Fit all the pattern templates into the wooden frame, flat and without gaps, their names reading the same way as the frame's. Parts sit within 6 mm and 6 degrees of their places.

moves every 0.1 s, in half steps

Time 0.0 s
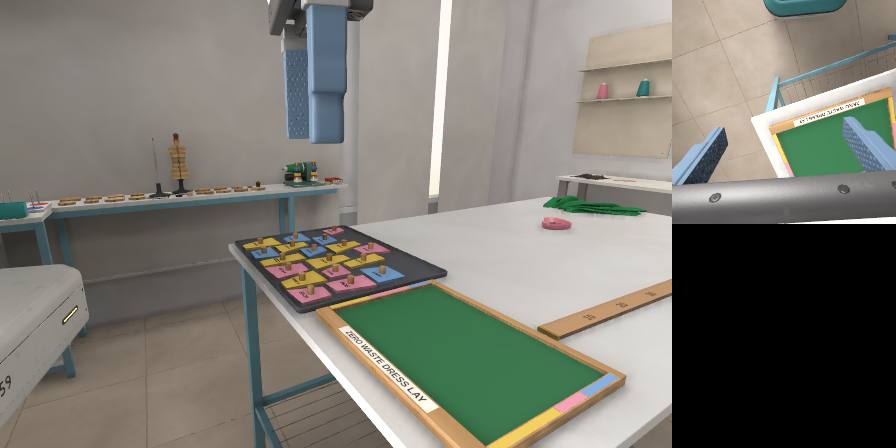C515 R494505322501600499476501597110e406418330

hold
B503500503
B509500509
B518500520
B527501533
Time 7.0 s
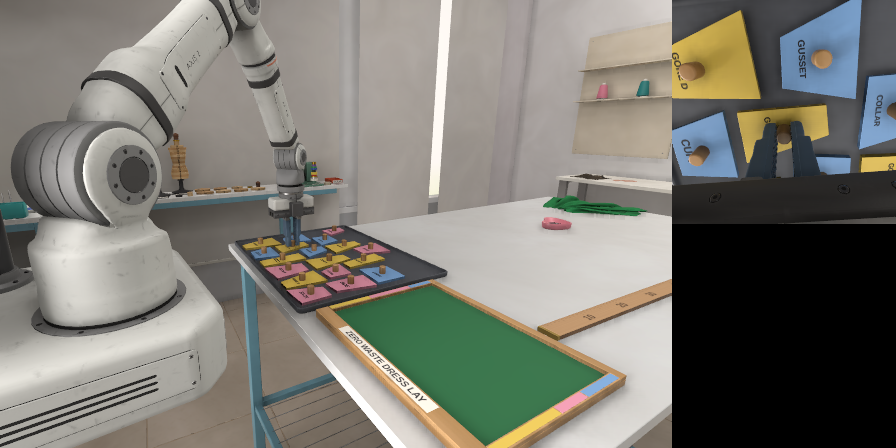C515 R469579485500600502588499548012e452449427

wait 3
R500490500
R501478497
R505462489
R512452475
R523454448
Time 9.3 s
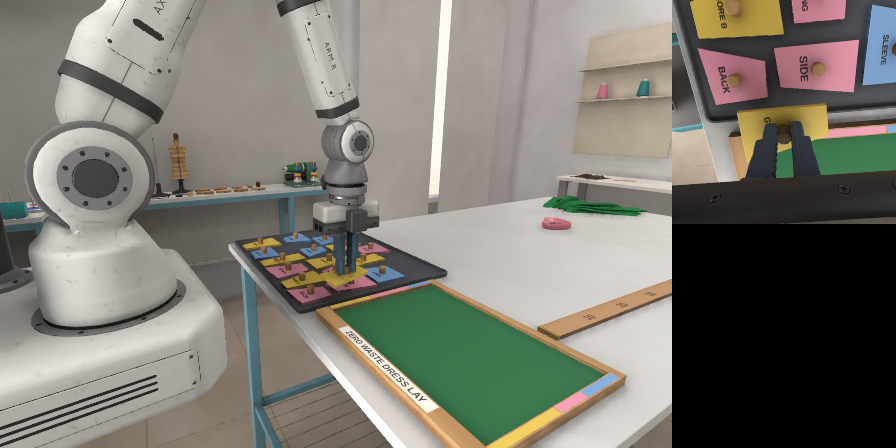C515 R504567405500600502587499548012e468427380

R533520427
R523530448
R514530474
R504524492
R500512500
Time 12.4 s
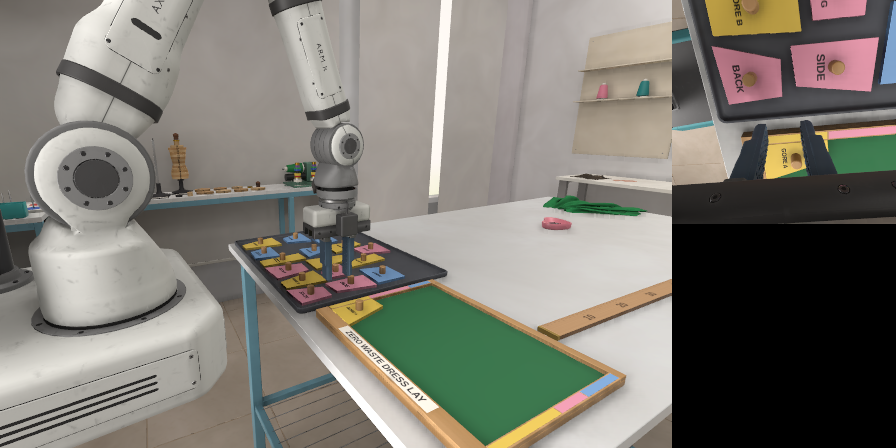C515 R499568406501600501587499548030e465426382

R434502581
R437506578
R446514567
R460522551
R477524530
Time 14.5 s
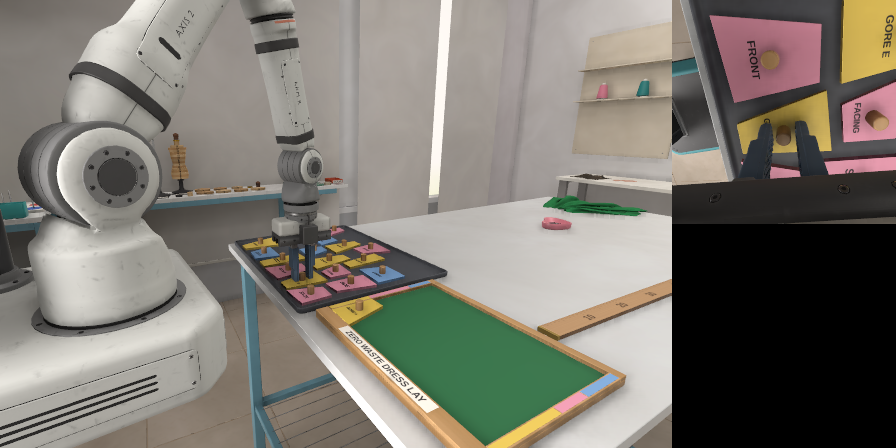C515 R481579429499600501587500548016e463434402

hold
hold
hold
hold
R500490500
R501478497
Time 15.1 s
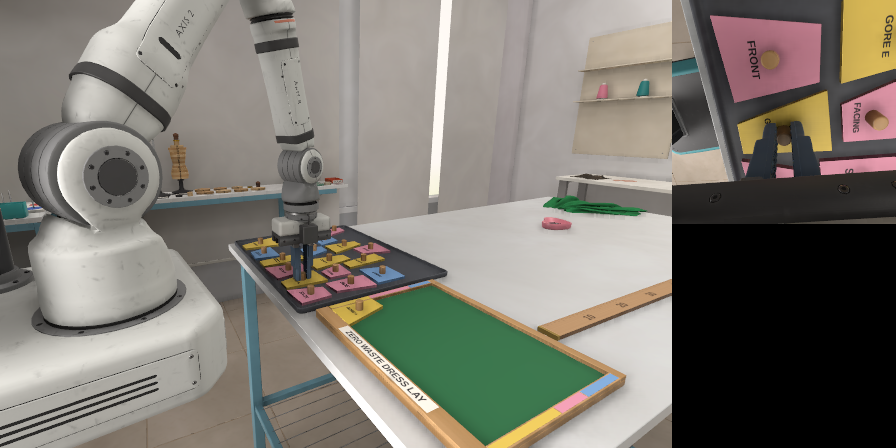C515 R481578429499600501587500548012e463433401

R507460488
R518446476
R538450453
R556464429
R566482415
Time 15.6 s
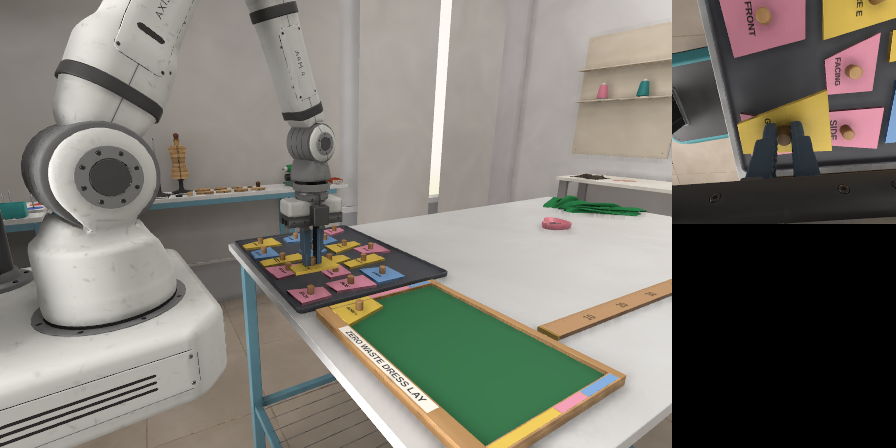C515 R488567419499600502587500548012e460426388

R568494411
R568500411
R570500410
R570504410
R566510415
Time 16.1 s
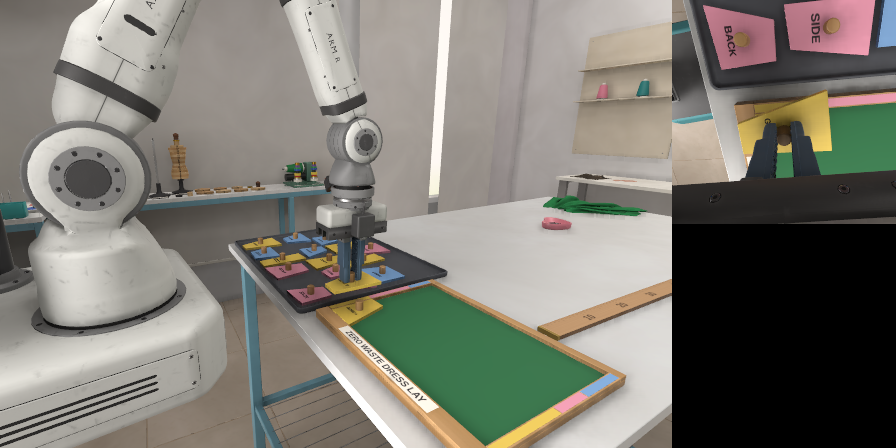C515 R507567395499600501588500548012e469426375

R553526431
R537538451
R519536475
R507526493
R500514500
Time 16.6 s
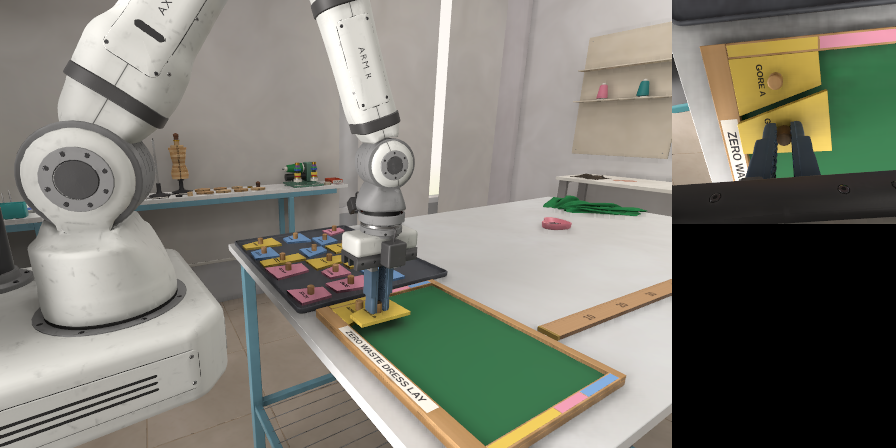C515 R516574384499600501587500548012e480431371

hold
hold
hold
R500504500
R500510500
R500512500
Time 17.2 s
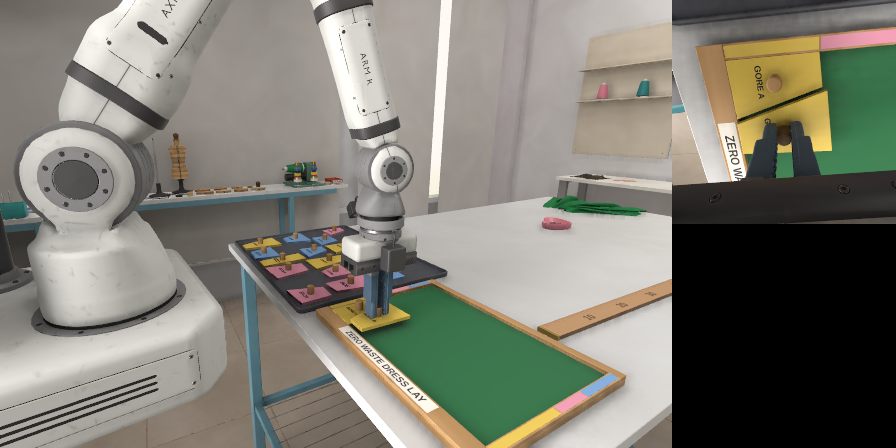C515 R516576384500600501587500548012e482432372

R500510500
R497506499502500499500
R494504499
R496504498
R500504500
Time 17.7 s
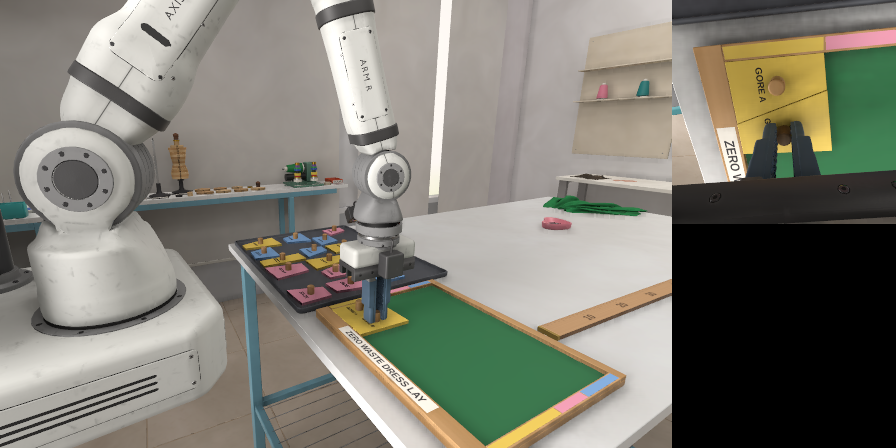C515 R515578384500600501587499548012e483433372

hold
hold
R498502501500500500518
hold
hold
hold
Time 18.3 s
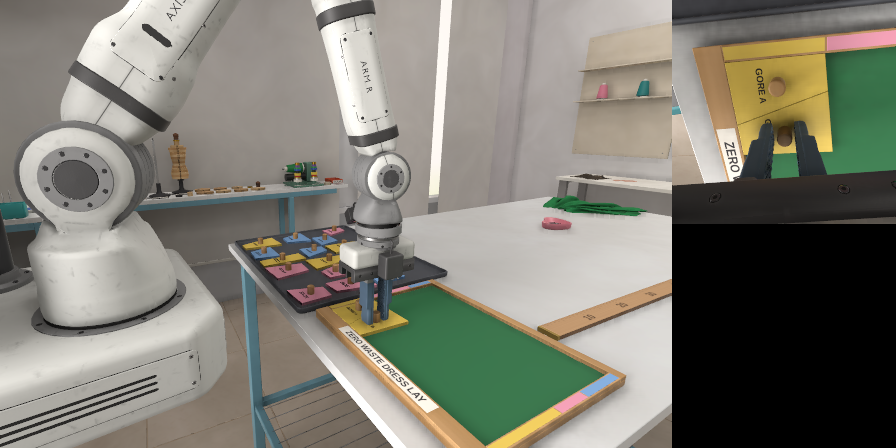C515 R515578384500600501587499548019e484433373

hold
hold
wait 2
R502490499
R501480502
R499466513
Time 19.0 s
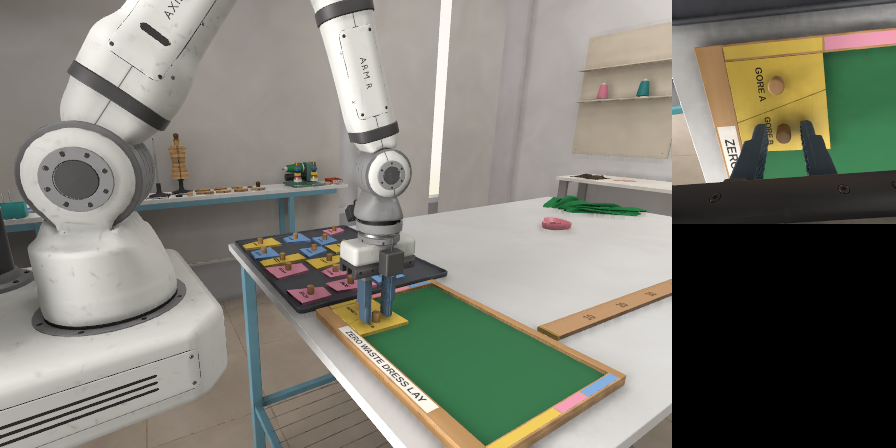C515 R515576384500600501588499548030e482432372

R497456531
R494462559
R490474586
R488488602
R489496606
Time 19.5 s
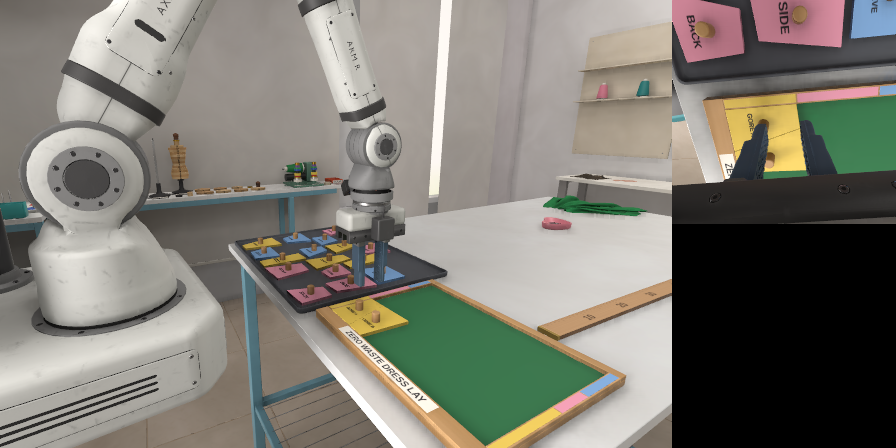C515 R513568402500600501587499548030e473429379

R489500606
R490502608
R487502607
R487500607
R489500606
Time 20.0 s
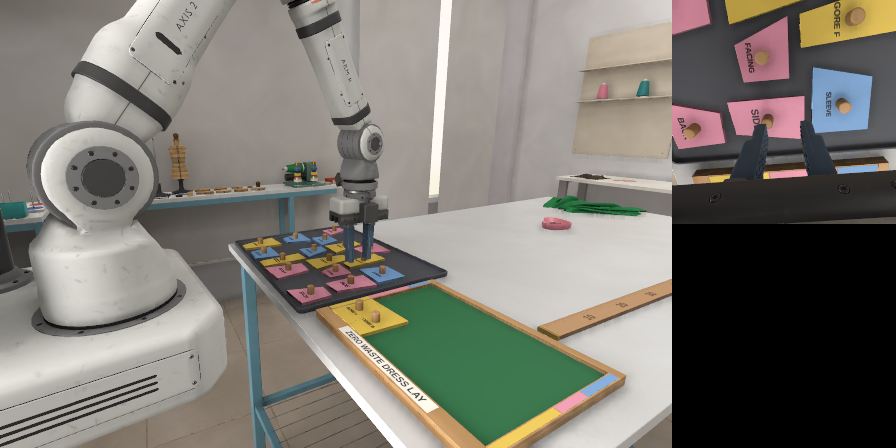C515 R510568431500600501588499548030e471433394

R489502606
R490502608
R490500608
R489500606
R489500606
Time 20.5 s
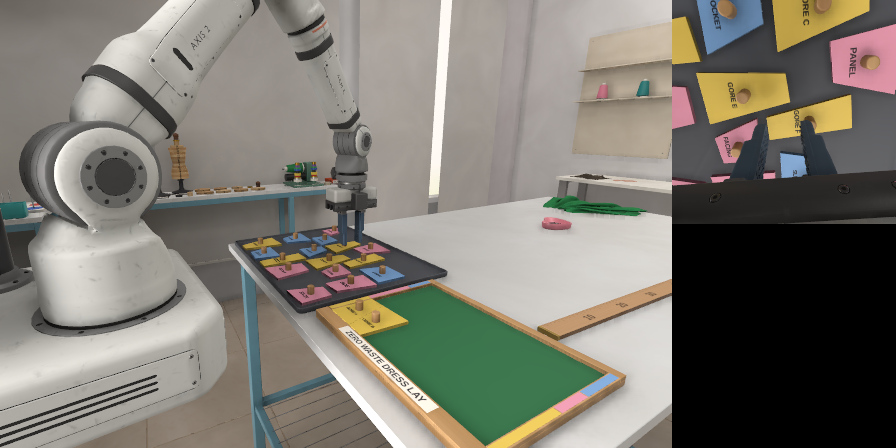C515 R507568459500600501588500548030e470441409

R488502604
R489504599
R491512583
R493518565
R497520538
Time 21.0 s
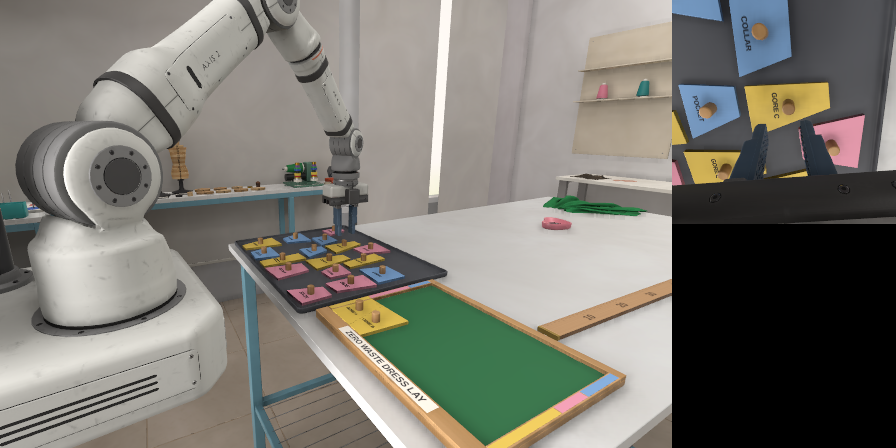C515 R504570482500600501588500548030e469452422

R498516518
R501510504
R500502500
hold
hold
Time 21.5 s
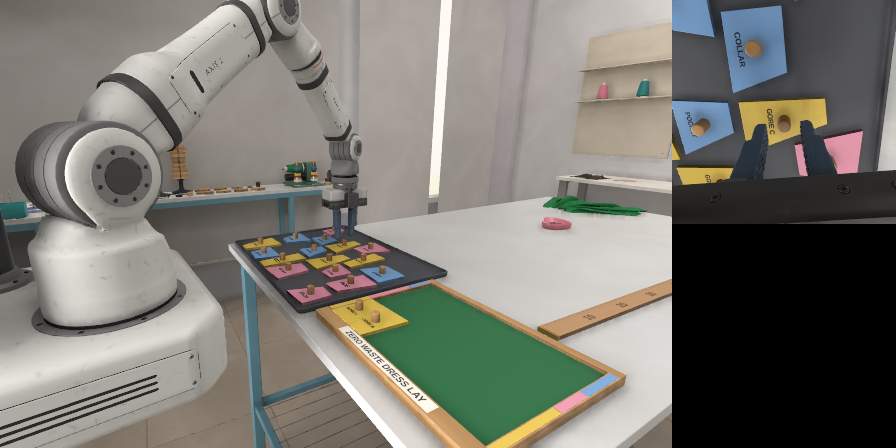C515 R504573486500600502588499548030e469454424

R500512500
R498524501
R498528501
R500522500
R500512500
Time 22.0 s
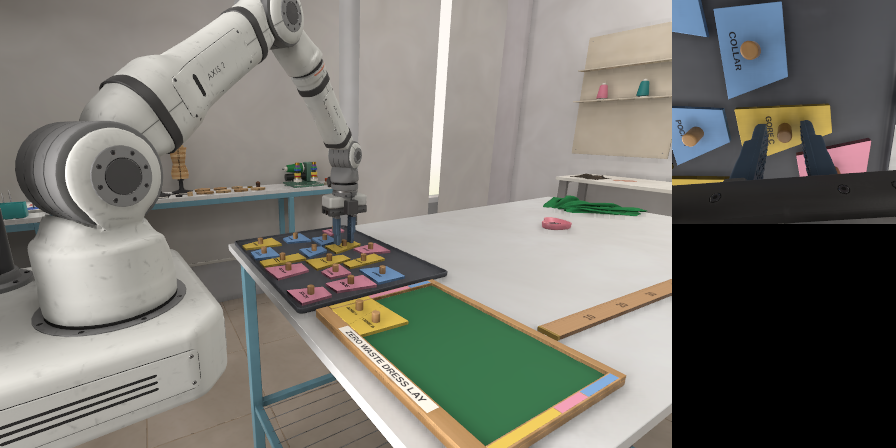C515 R504578486500600502588499548030e470457425

hold
hold
R499500498499498498470
hold
R500498500500500500500
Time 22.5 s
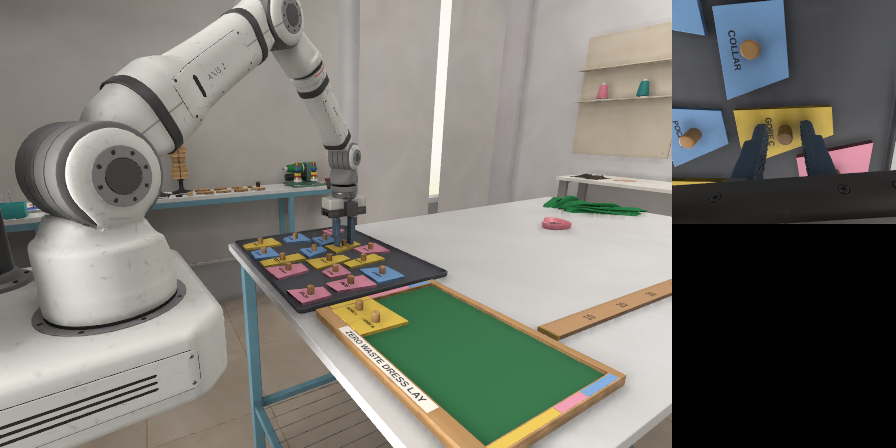C515 R503579486501600501587499549030e470458426

hold
hold
hold
hold
hold
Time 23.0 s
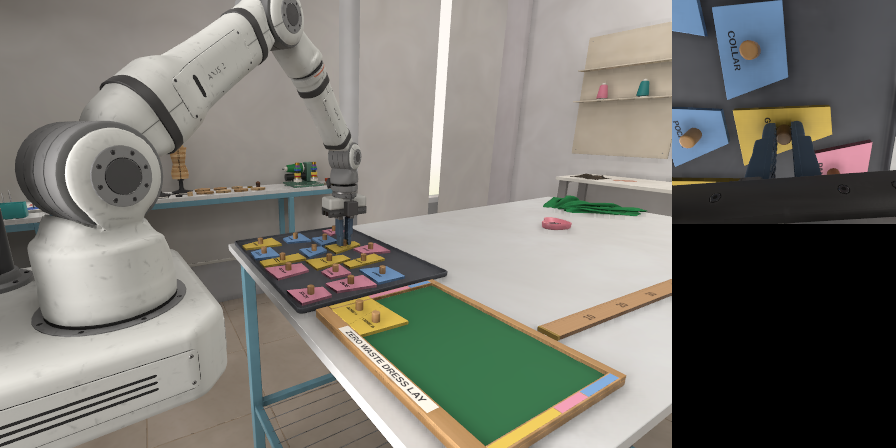C515 R504578486500600501587499549012e470458426

hold
hold
R500490500
R501478497
R501462487
R504450471
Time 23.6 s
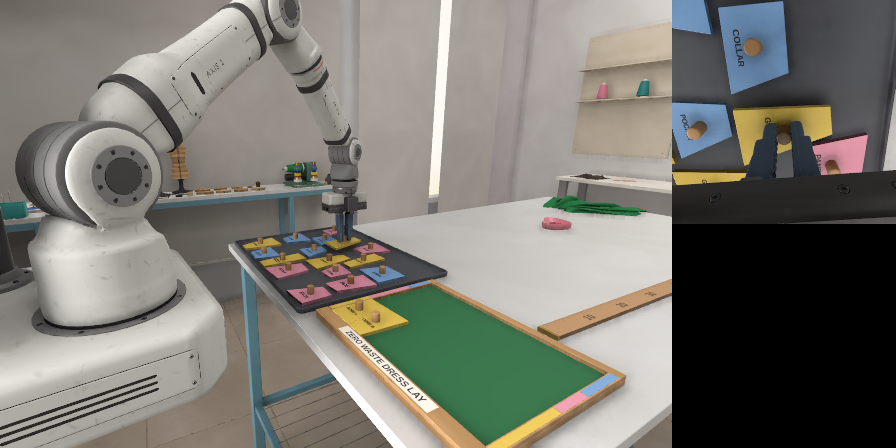C515 R504575485500600501587499549012e469455424

R509454441
R514466413
R516482398
R517492392
R517498392
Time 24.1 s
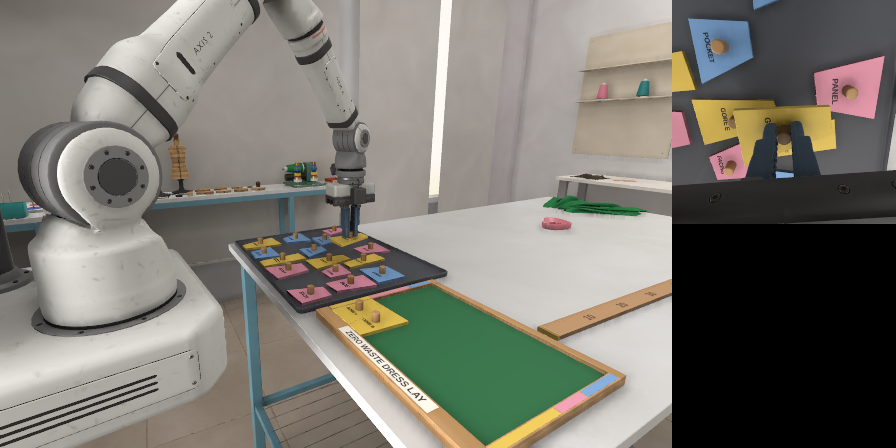C515 R507567462500600502587499549012e470442409

R517498392
R516498391
R516500391
R517500392
R517498392
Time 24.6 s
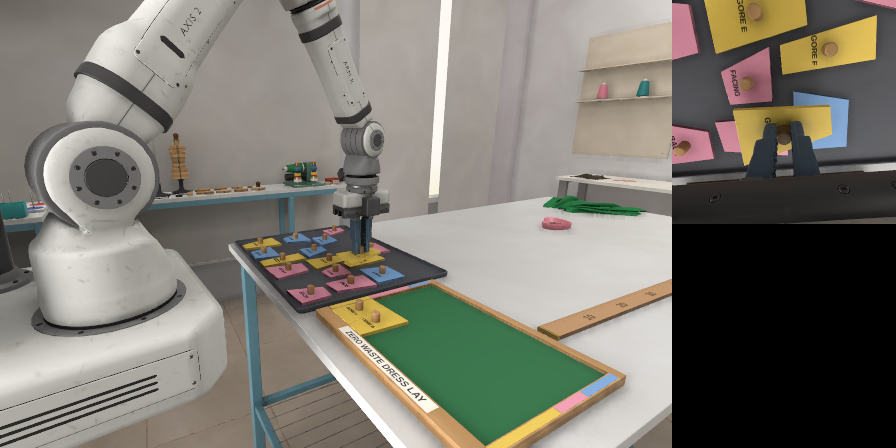C515 R512567433500600502587499549012e472434394

R516498391
R516500391
R517500392
R517498392
R519498391
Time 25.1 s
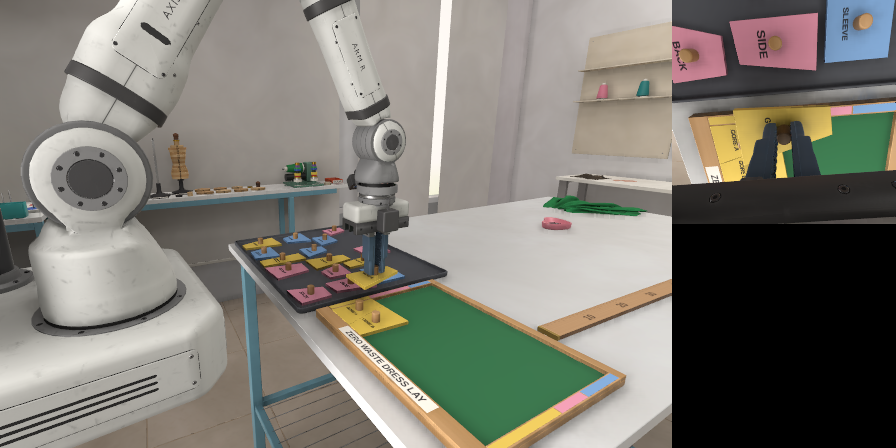C515 R517567404500600502587499549012e474429379

R519500391
R518504394
R515510401
R513522419
R510532443
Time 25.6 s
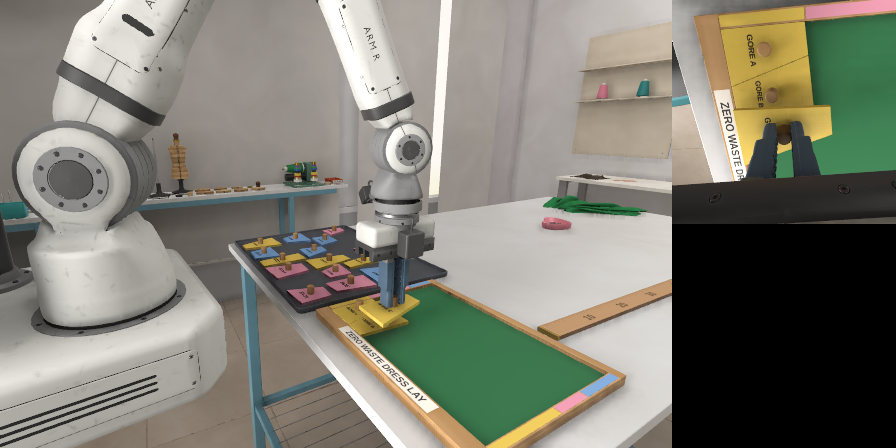C515 R521569377500600501587499549012e478429366

R506532472
R502526492
R500514500
hold
hold
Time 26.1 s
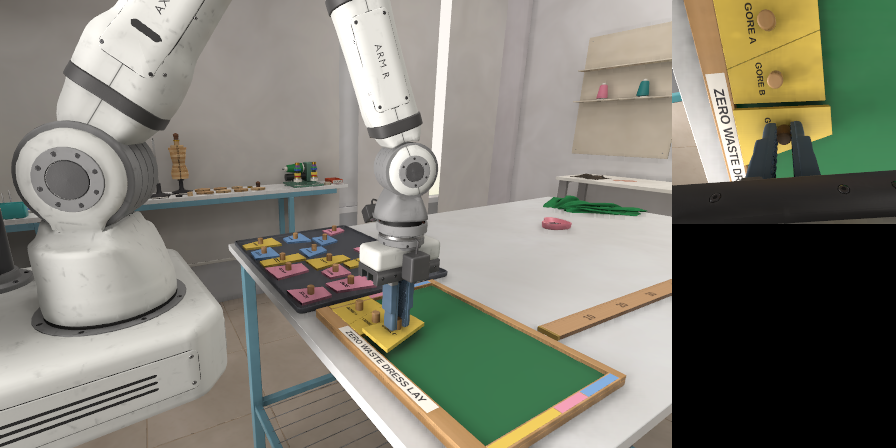C515 R522575373500600501587499549012e484432365

R500504500
R500510500
R500512500
R498510501
R497508502
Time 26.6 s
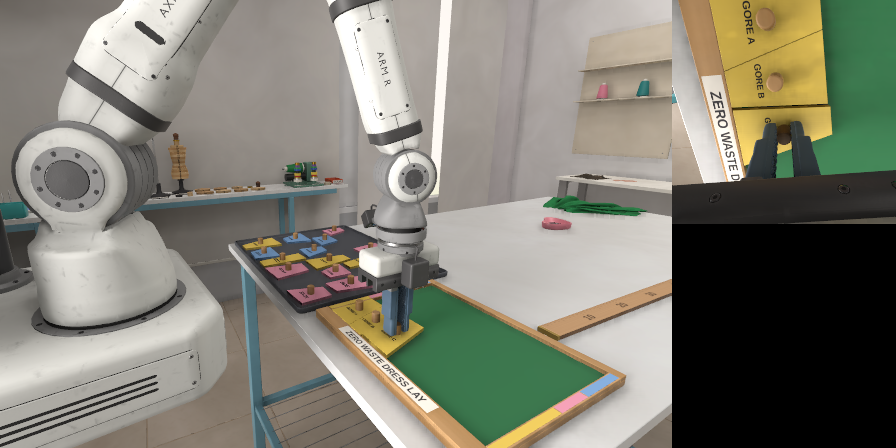C515 R522577373500600501587499549012e486433366

R496504501
R496504501
R497504499
hold
hold
R500502500500500500518
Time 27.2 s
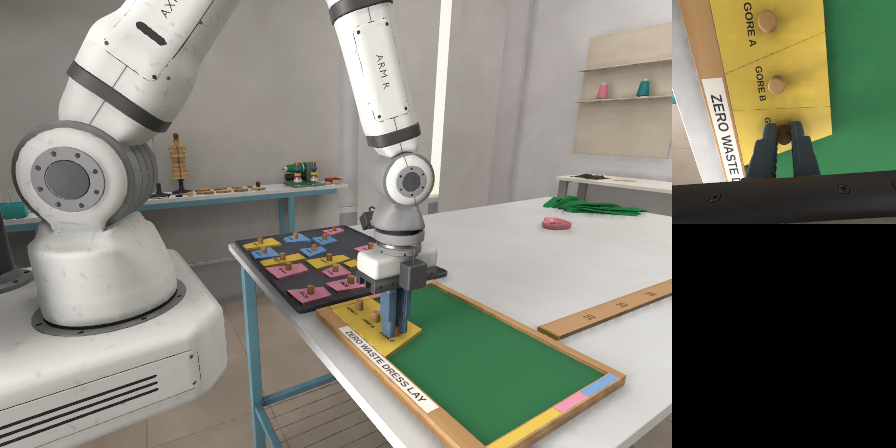C515 R521578374501600501587499549012e486434366

hold
hold
hold
hold
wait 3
R499490498
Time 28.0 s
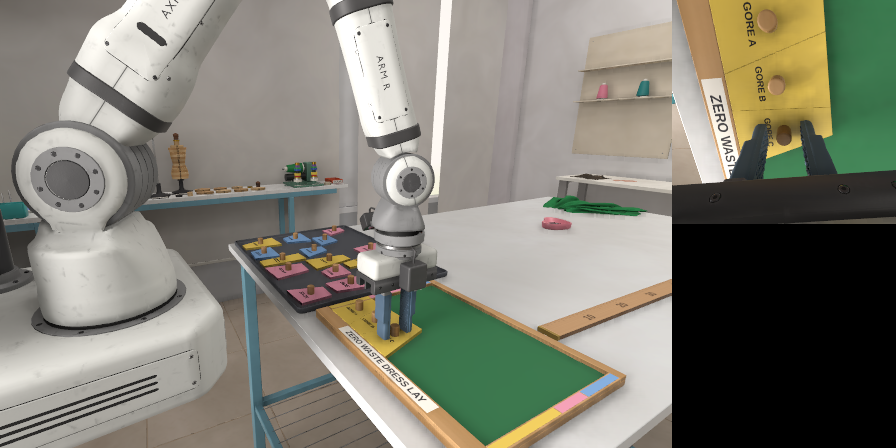C515 R521578374501600501587499549030e486434366

R498480501
R492466513
R483458528
R466464554
R452476575
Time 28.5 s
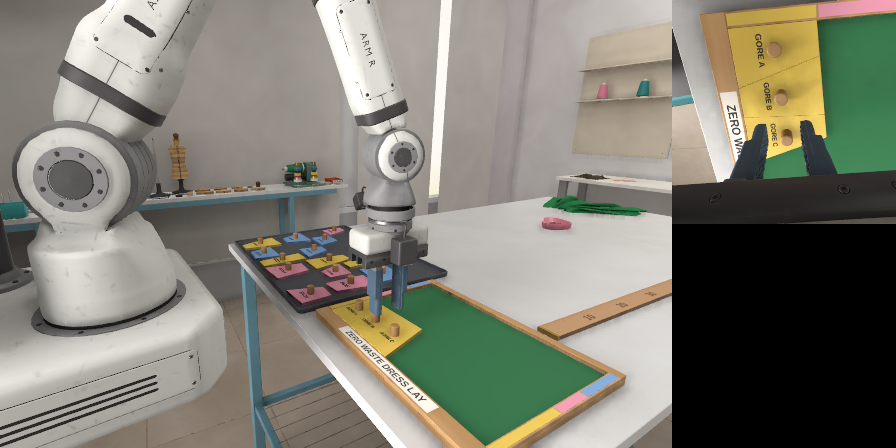C515 R517570380501600501587499549030e477428368

R445488587
R442496589
R440500590501500502500
R441500592
R441500592
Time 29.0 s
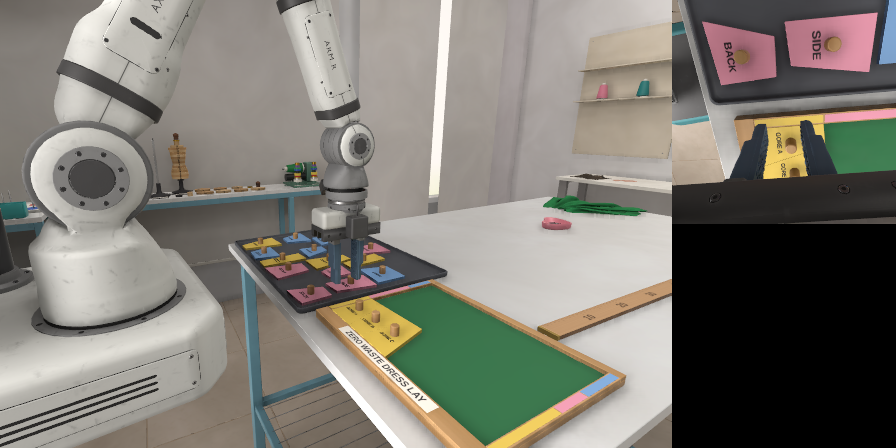C515 R503568401500600501587499549030e468427380

R441500592
R441502592
R442502594
R442500594
R441500592
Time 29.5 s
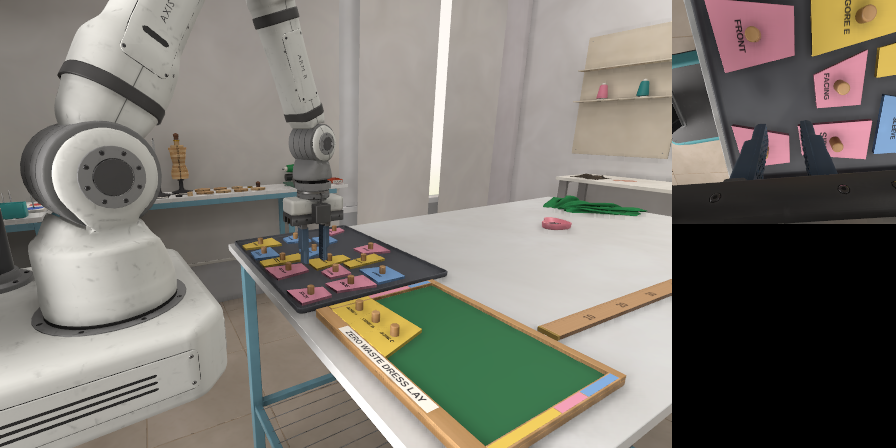C515 R487568426500600501587499549030e459428393

R441500592
R442502594
R442502594
R441502592
R441500592
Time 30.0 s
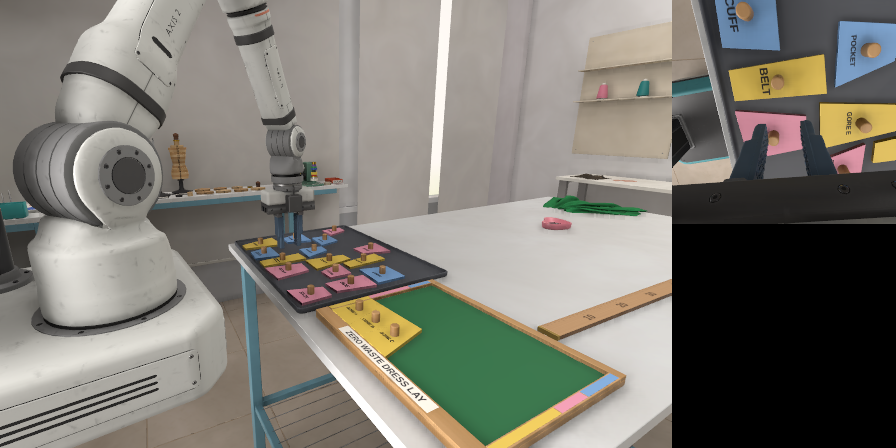C515 R470568453500600501587499549030e451432406

R442500594
R442500594
R441502592
R442502589
R447504586
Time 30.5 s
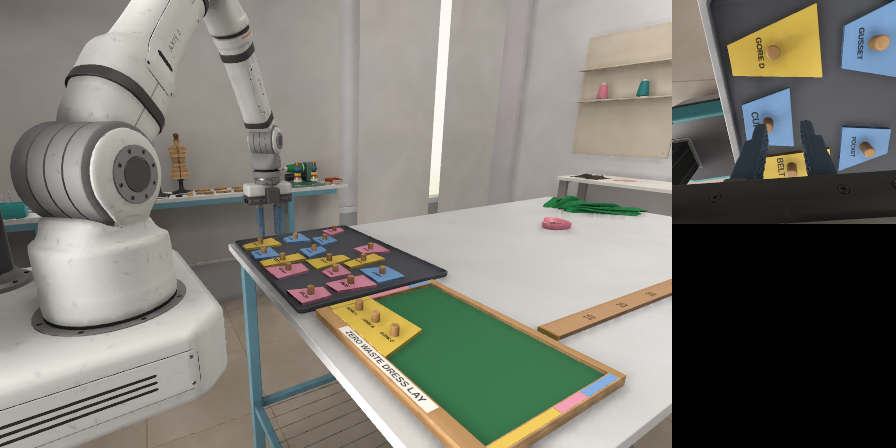C515 R454568478500600501587499549030e442439419

R454512572
R465520555
R479522533
R491518516
R498510504
